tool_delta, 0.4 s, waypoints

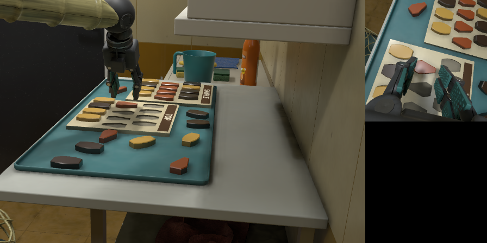R -137 318 1198, 5 89 46, 99 1 -12, 48. Camera 390, 1 32 95, 100 -5 0

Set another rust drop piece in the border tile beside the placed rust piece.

R352510430491502517499
